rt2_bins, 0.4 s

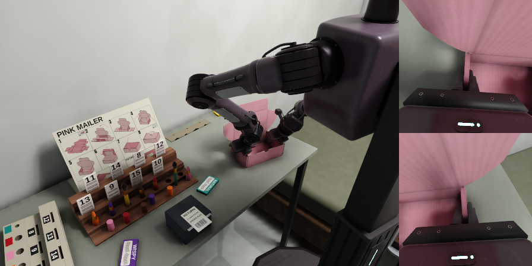R 459 -103 810, 58 -2 -81, -3 -100 0, 10. L 461 97 807, 54 -1 -84, -2 -100 0, 9. Base. Camera -391 720 1606, 74 -38 -55, -46 -89 -1

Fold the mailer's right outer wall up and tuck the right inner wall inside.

0 128 127 126 128 126 128 235 128 128 128 128 128 128 236 128 128 128
